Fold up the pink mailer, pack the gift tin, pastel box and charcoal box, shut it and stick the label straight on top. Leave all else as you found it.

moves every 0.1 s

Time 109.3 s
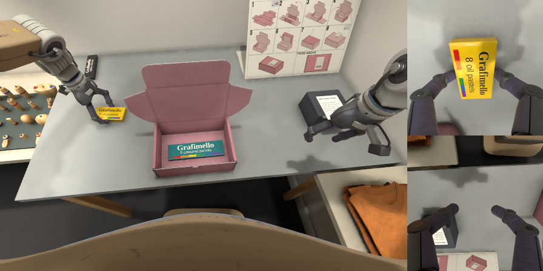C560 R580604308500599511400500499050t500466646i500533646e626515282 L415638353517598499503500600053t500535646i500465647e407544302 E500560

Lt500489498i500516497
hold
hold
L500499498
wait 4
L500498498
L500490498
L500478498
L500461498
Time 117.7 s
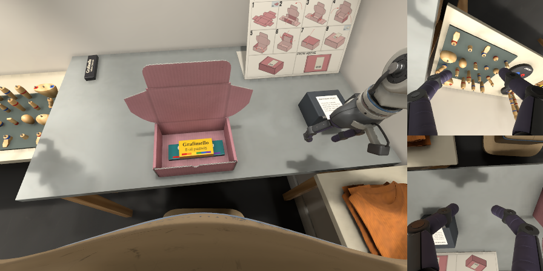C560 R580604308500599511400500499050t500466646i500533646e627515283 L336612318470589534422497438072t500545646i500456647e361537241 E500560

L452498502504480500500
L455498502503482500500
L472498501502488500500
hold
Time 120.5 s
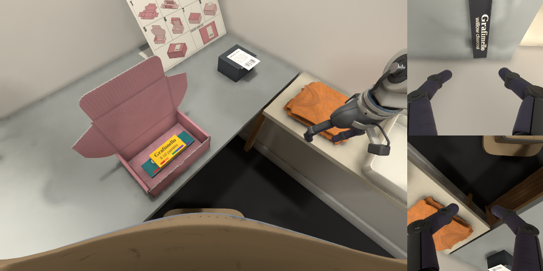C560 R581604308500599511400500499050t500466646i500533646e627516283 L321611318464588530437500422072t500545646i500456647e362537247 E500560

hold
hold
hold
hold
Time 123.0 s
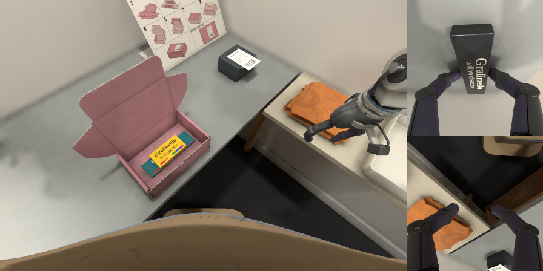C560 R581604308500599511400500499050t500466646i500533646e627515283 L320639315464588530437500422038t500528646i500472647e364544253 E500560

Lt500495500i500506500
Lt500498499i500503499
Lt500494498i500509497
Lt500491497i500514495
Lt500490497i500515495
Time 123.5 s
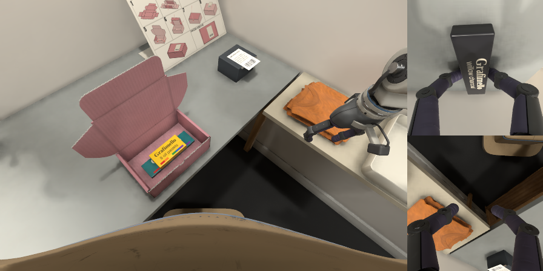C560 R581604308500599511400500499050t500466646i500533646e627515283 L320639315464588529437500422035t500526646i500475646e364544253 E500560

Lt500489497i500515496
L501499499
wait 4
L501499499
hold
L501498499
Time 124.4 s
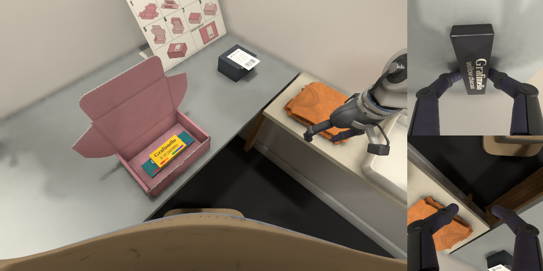C560 R580604308500599511400500499050t500466646i500533646e626515283 L320639315464588530437500422034t500525646i500475646e364544253 E500560

L501489499
L501478499
L501461499
L502449500
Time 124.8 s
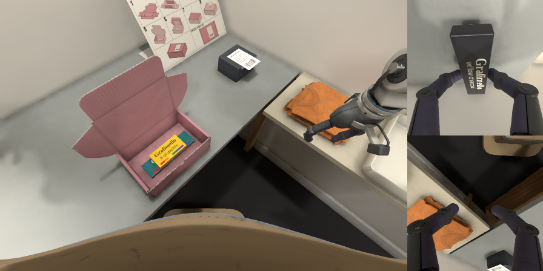C560 R581604308500599511400500499050t500466646i500533646e627515283 L320631315464588530437500422034t500525646i500475646e363541249 E500560

L507446500500504500500
L513450500500509500500
L519466500500514500500
L524480500500517500500
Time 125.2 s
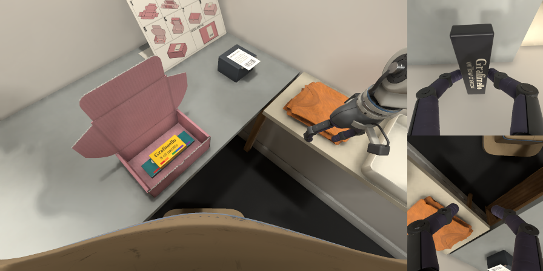C560 R581604308500599511400500499050t500466646i500533646e627515283 L324612315467588534428500430034t500525646i500475646e361538241 E500560

L526491501500519500500
L527496501500520500500
L527498501500520500500
L526498501500520500500
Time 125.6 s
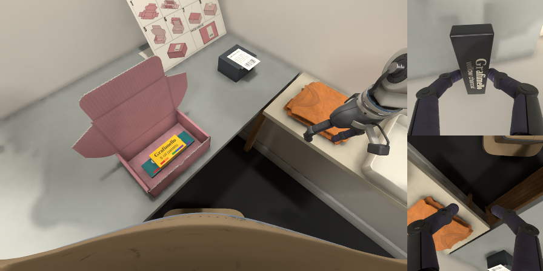C560 R581604309500599511400500499050t500466646i500533646e627515283 L335610317477588541412500453034t500525646i500474646e361538235 E500560

L526498500500519499500
L526498500500519499500e501503494
Re500502501 L526498500500519500500e500504496
L527498501500520500500
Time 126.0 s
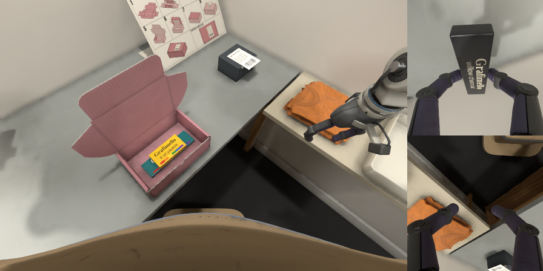C560 R581604308500599511400500499050t500466646i500533646e627515283 L346610317490588546402500479034t500525646i500474646e361538232 E500560

L526498501500520499500
L526499500500520499500
L526498501501519500500
L527498501500519500500
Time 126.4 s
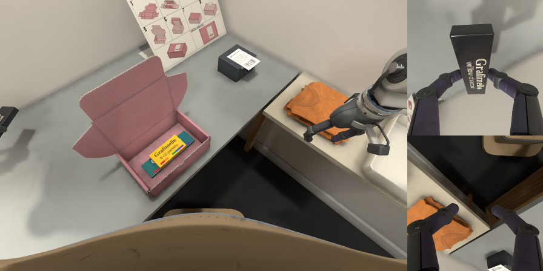C560 R581604309500599511400500499050t500466646i500533646e627516283 L357610318503588547400500507034t500525646i500474646e361538232 E500560

L527498501500520500500
L527498501500520500500
L526498501500520500500
L526498502500519500500
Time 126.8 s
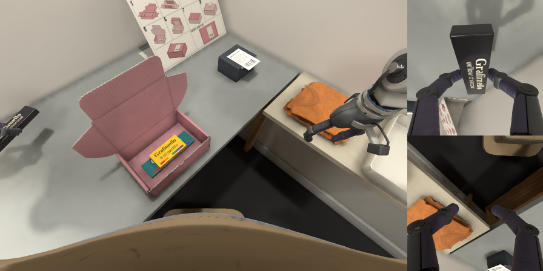C560 R581604309500599511400500499050t500466646i500533646e627516283 L368610319516588544406500535034t500525646i500474646e361538235 E500560

L526498502500519499500
L527498501500520499500
L526498501500519500500
L527498501500519500500
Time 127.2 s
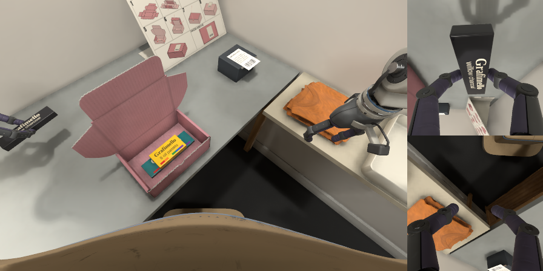C560 R580604309500599511400500499050t500466646i500533646e627516283 L379610320528588538420500559034t500525646i500474646e361537240 E500560

L527498502500520500500
L526498502500520500500
L526498502500519500500
L527499501500519499500
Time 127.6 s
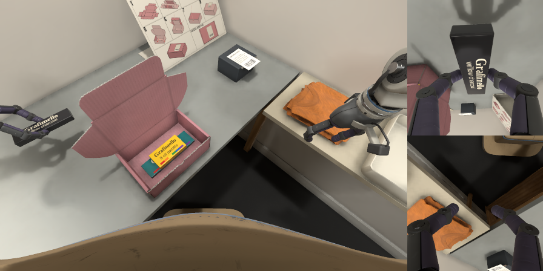C560 R580604308500599511400500499050t500466646i500533646e627516283 L390610321537588528439500579034t500525646i500474646e362537247 E500560

L528498501500520499500
L527498501500519500500
L526498502500519500500e507496526
L526498502500519500500e508494527
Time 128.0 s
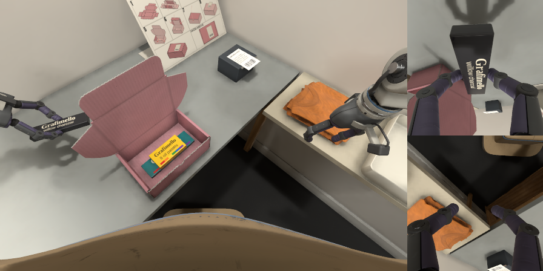C560 R580604308500599511400500499050t500466646i500533646e627516283 L401610321544588517464500593034t500525646i500474646e364536256 E500560

L527498502500520500500
L525498501500518500500
L516499500500511500500
hold
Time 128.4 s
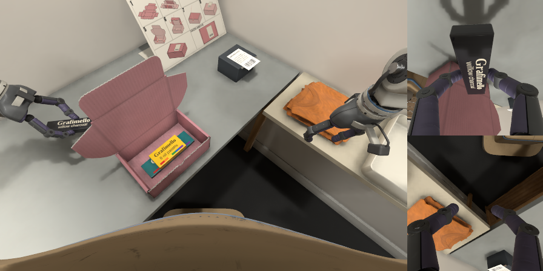C560 R580604308500599511400500499050t500466646i500533646e626516282 L410610322547588506487500599034t500525646i500474646e368535265 E500560

hold
L501498499
hold
B499498506
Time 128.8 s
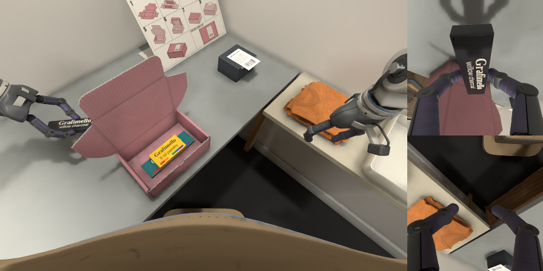C560 R580604308500599511400500499050t500466646i500533646e627516283 L411610322547588505488500599034t500525646i500474646e368535266 E500560

L500498499 B498493518
B497488532
B496484543
B494480554
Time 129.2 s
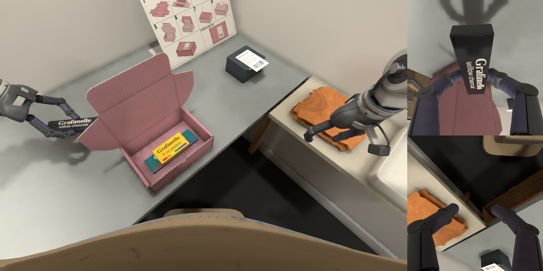C560 R581604308500599511400500499050t500466646i500533646e627516282 L411610322547588506488500599034t500525646i500474646e368535266 E500560

B494477563
B493474571
B493472577
B493470580
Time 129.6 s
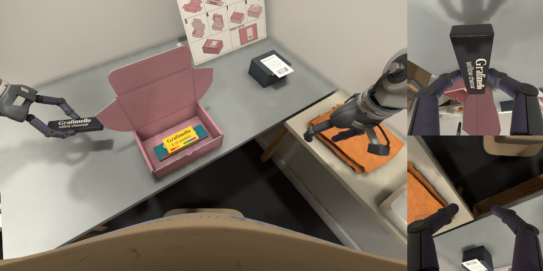C560 R581604308500599511400500499050t500466646i500533646e627516283 L411610322547588506487500599034t500525646i500474646e368535266 E500560

B493471580
B493472577
B493473573
B494476565
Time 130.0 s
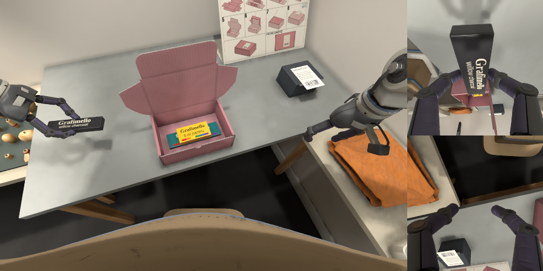C560 R580604308500599511400500499050t500466646i500533646e626516285 L411610322547588506487500599034t500525646i500474646e368535262 E500560

B494479558
B495482549
B496486536
B498492522
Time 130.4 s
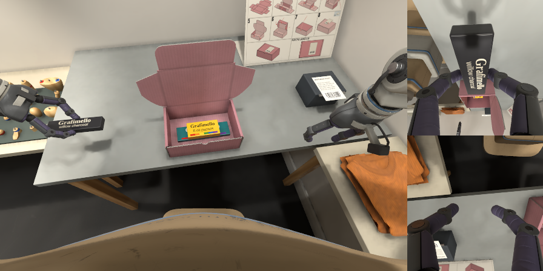C560 R580604308500599511400500499050t500466646i500533646e626516283 L410610322547588506487500599034t500525646i500475646e368535266 E500560

B499497510
hold
hold
hold
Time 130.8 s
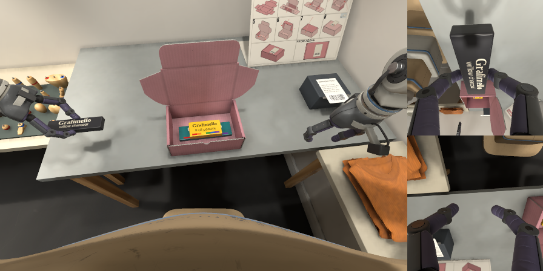C560 R580604308500599511400500499050t500466646i500533646e627516283 L411610322547588506487500599034t500525646i500475646e368535266 E500560

hold
L524498501
L546499503
L557499504
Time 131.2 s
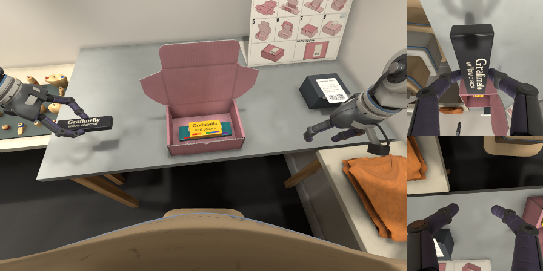C560 R581604308500599511400500499050t500466646i500533646e627516283 L420610323547588505488501599034t500525646i500475646e369535269 E500560

L556499504
L556499503
L557499502
L557498503e525500533
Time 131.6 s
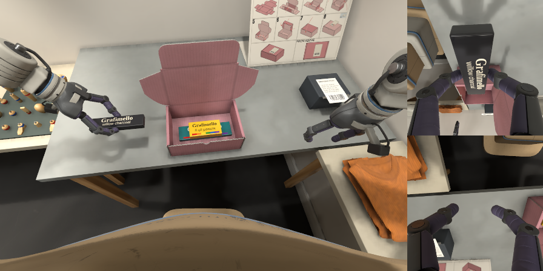C560 R580604308500599511400500499050t500466646i500533646e626516283 L443610325546588505488501599034t500525646i500475646e376537280 E500560

L555499503
L555499504
L555498504
L556499504
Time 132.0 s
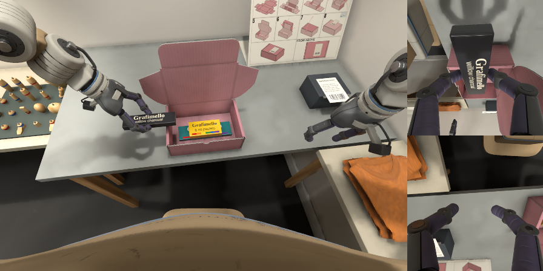C560 R580603308500599511400500499050t500466646i500533646e626515282 L466610327546588505488501599034t500525646i500475646e389537293 E500560

L556499503501500500500
L556499504
L554501504
L550509506e548505517
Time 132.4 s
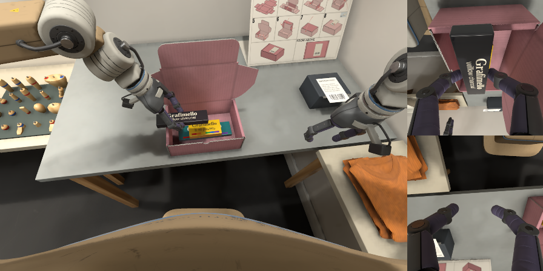C560 R580604308500599511400500499050t500466646i500533646e626515282 L489611329546589505488500599034t500525646i500475646e408538303 E500560

L544520508e547511513
L529534510e535521506
L514542510e522526501
L503534507
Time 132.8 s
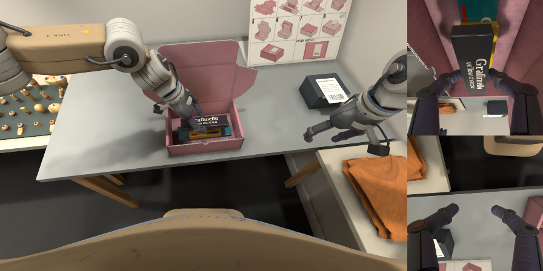C560 R580604308500599511400500499050t500466646i500533646e626516282 L502622333546589505488501599034t500525646i500475646e423546307 E500560

L499517502
L498507500
L498506499
hold
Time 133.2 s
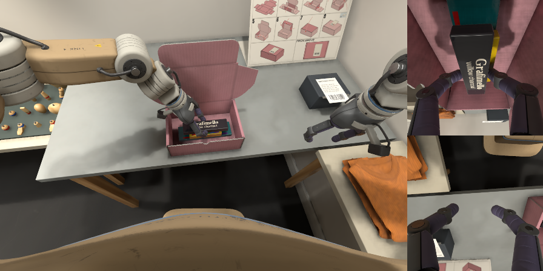C560 R580604308500599511400500499050t500466646i500533646e626516282 L503630334546588506488500599034t500525646i500475646e425549306 E500560

L498500500
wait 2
Lt500493498i500511497
L499498499t500498499i500504499
Lt500501500i500499500
L499494498t500503500i500497500
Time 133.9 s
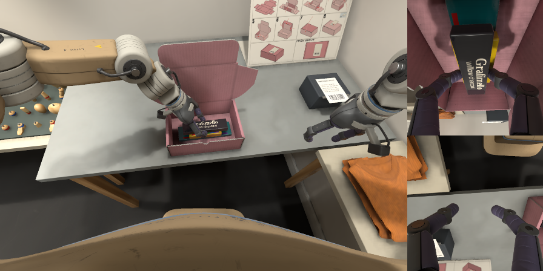C560 R580604308500599511400500499050t500466646i500533646e626516282 L503630334546588506488500599036t500527646i500473646e425549306 E500560

L498477496t500505500i500495500
L495459494500501500500t500510500i500491500
L485455490t500507500i500493500
L474459487
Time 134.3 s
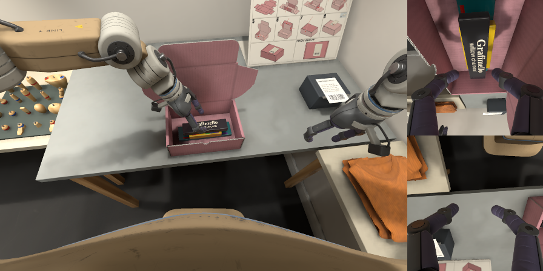C560 R580604308500599511400500499050t500466646i500533646e626516282 L501617332546588506488499599052t500535646i500466647e420542306 E500560

L462470486501500500500
L454479487
L449486488501500500500
L450489489501500500500
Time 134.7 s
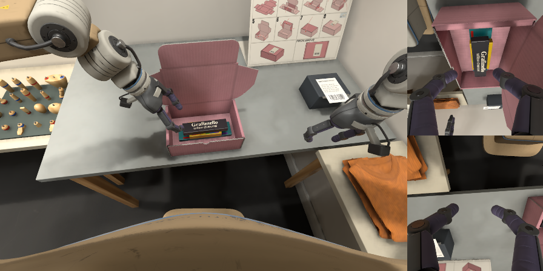C560 R580604308500599511400500499050t500466646i500533646e626516282 L484608327546588508488498599054t500536646i500465647e402536301 E500560

L449490489501500501500e458490476
L450490490501501501500
L450489490502501500500
L449489490
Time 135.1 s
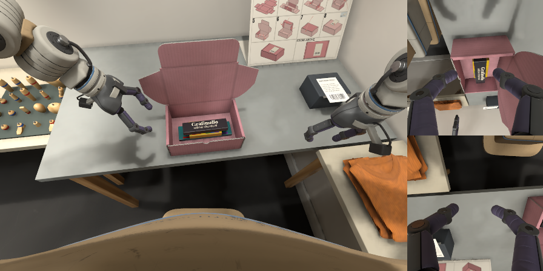C560 R580603308500599511400500499050t500466646i500533646e626515282 L463603324546588510488495599054t500536646i500464647e384533289 E500560

L449490489501500500500
L453490490501500501500
L471493493501500501500
L489496497
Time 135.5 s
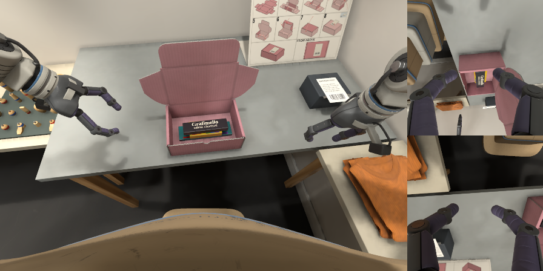C560 R580603308500599511400500499050t500466646i500533646e627516282 L445600320546588512488493599054t500536646i500464647e373532275 E500560

hold
hold
R494495508505487503500t500506500i500494500 L510487512503497493500t500494500i500506500
R487491518509475507500t500512500i500488500 L518475525505494485500t500488500i500512500
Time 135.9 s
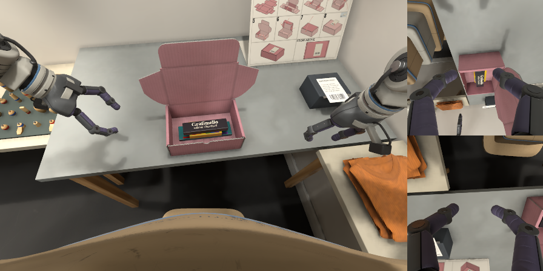C560 R579603310498599513400499492048t500468646i500532647e627516282 L446598322549586514486492599052t500535646i500465647e373532275 E500560

R484489522511469508500t500503499i500496499 L519472534505494484500t500488500i500512500
R484490523511469508500t500510497i500485496 L516475539505496488500t500499500i500502500e508498512
R484490523512469508500t500502500i500498500 L511479544503497493500t500496499i500507498
R484489524512469509500t500511498i500486497 L506484544t500498500i500502500
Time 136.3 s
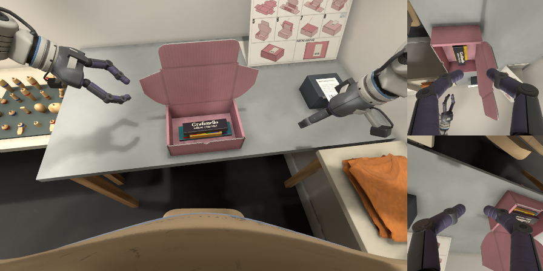C560 R572600320478595522414492450025t500478645i500520645e632520278 L453588339562576522478489597034t500526646i500475646e376532279 E500560

R484489523512468509500t500500501i500501502 L502491528501499499500t500493499i500508498
R484489523512468509500t500505499i500492498e503507498 Lt500492498i500511497
R483489523512468509500t500497502i500505502e499503503 L500498499t500499500i500501500
R484489524512469508500 Lt500497500i500504500
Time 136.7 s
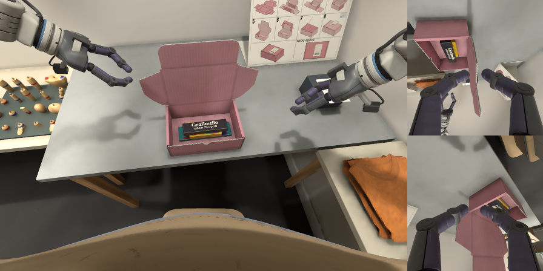C560 R564595330456587522446494416017t500482645i500515645e633523276 L453586346562575523478489597017t500518644i500484644e379531283 E500560

R483490525512469508500 Lt500504502i500495503
R483489527512469509500
R481488533512470508500t500499500 Lt500503501i500496501
R481486538510475507500
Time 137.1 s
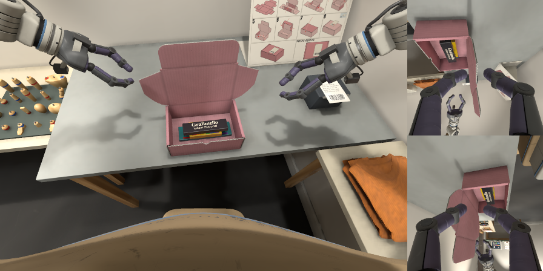C560 R557591342438578512488505401025t500479646i500520646e627523284 L453586346562575523477489597025t500521646i500480647e379531283 E500560

R482486543507484504500
R484486543504493502500
R491491527
hold
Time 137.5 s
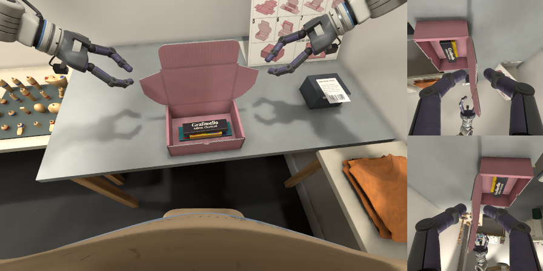C560 R550587357434575506503511401026t500478646i500520646e612522296 L453586346562575523477489597026t500521646i500479646e379531283 E500560

R501498499
hold
R501499499500500500500
hold
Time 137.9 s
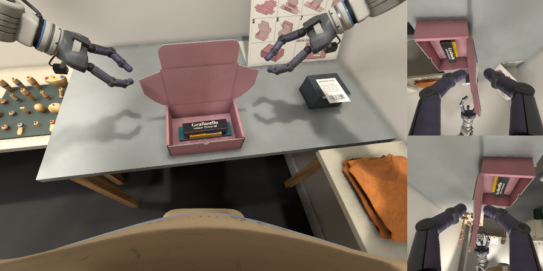C560 R550586358434575507502511401026t500478646i500520646e612522296 L453586346562575523477489597026t500521646i500479646e379531283 E500560

L499499499
hold
hold
L500499499
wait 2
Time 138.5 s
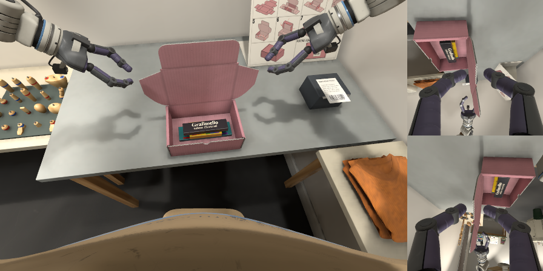C560 R550586358434575507502511401026t500478646i500520646e612522296 L453586346562575523477489597026t500521646i500479646e379531283 E500560

R491509499t500506500i500495500 L509509501t500495500i500505500
R482518500500501500500 L517519504
R478524501t500506500 L521523506t500494500
R480522501t500506500i500495500 L519521506t500495500i500505500
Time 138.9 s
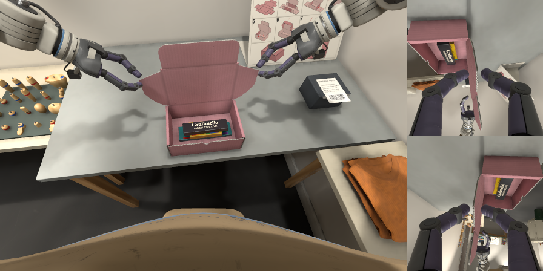C560 R545593359434575507502511401016t500484646i500516646e609526299 L458593348562575523478489597016t500516646i500483646e382535286 E500560

R487514499t500505500i500495500 L513513503t500495500i500505500
R496503499500501500500t500506500i500495500 L504504500t500495500i500505500
Rt500506500i500495500 Lt500495500i500505500
Rt500506500i500495500 L500498498t500495500i500505500
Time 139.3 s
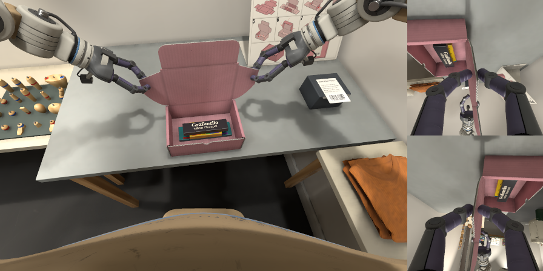C560 R541597359434575507501510401003t500491646i500511647e607528300 L462597349562575523477489597005t500510646i500489647e384537288 E500560

Ri500495500 Lt500495500i500505500
Rt500503499i500497499 Lt500496500i500505500
Rt500507496i500490495 Lt500496498i500507497
R500499497499502500500t500512493i500483491 L500499498499498500500t500491495i500514493
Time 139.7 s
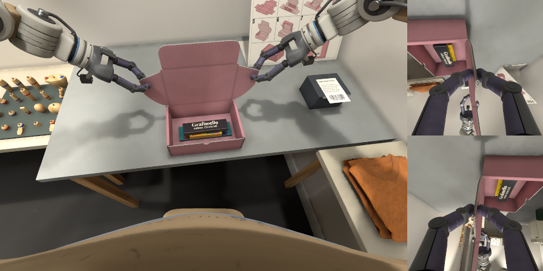C560 R541597359434575507501510401000t500493647i500509647e607528300 L462597349562575523477489597000t500507647i500491647e384537288 E500560

R500498494493511499500t500513493i500481490 L502499495493488499500t500487492i500519489
R500498490488521499500 L503498490487478499500i500518490
R499497488486527499500e511498493 L504497488485473498500t500487494i500519491
R498498487485529498500e509499495 L505497488485471498500e504497503
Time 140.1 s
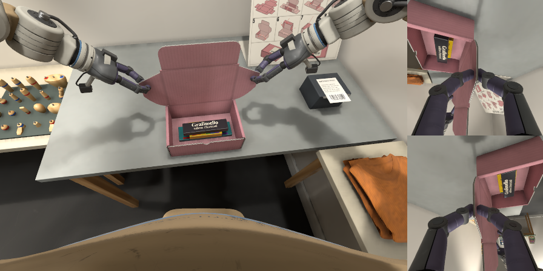C560 R541596356439578514471494405000t500494646i500508646e612527297 L462596346556578528449506586000t500507646i500492646e384536288 E500560

R496498485486530498500e507500496 L508498487486470499500e507494506
R494497484488531498500 L511497487488469499500
R491498484490531499500 L513498487490469499500
R488498485491532499500 L515498487491468499500
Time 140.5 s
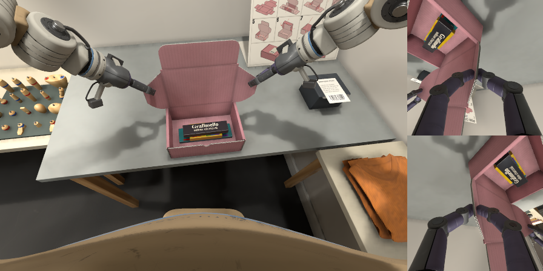C560 R539597350450583526432481429000t500494646i500508646e615528296 L465596341542583537417519553000t500507646i500493646e387535291 E500560

R486498486493531500500 L516499489493469499500
R483499486494531500500 L519499490494468499500
R479499488497532499500 L524500492496468501500e555472527
R474499489499532498500e455487521 L529500495499468502500e571459525
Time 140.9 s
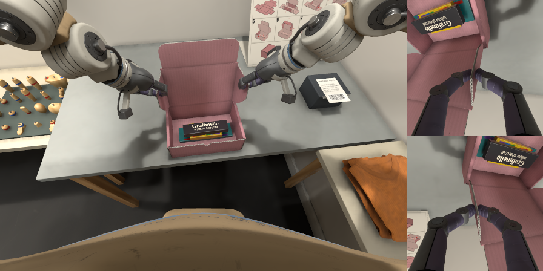C560 R533596346466585540408478467000t500494645i500508646e609526299 L473596338523585546403521509000t500506646i500492647e402528301 E500560

R471500495497530503500 L528500502498470497500e563463515
R471499500494527509500 L527499506496472490500e546473506
R480500501495517508500 L517500505497483491500e523488502
R492499500498506503500 L506499501e508496500
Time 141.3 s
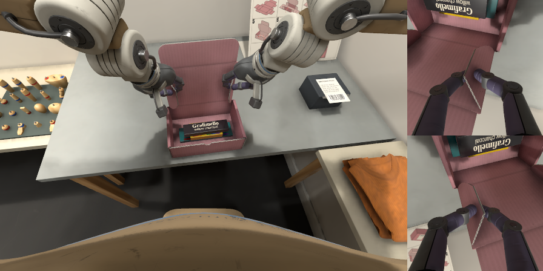C560 R524597346473585544405470499000t500495645i500509647e595525305 L481596341515585550407530478000t500506646i500491647e422517304 E500560

R503499497501496498500 L497499496501505502500
R509499495503489495500 L492499493502511506500
R513499496504486493500 L489499493502514508500
R514499498504486494500t500511495i500480490 L487499494502514507500i500521489
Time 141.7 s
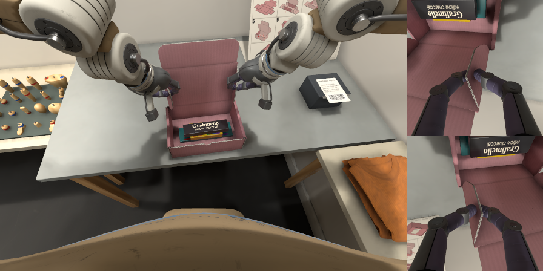C560 R527596345472585544404476487000t500495645i500509647e597524304 L479596339516585550404524489000t500505645i500491647e419515303 E500560

R514499500503486496500 L486499496501515504500
R512499501501486499500 L486499498501514502500
R507499500500491500500 L491499499500509500500e478510496
R503498499500496500500 L496499499500504500500
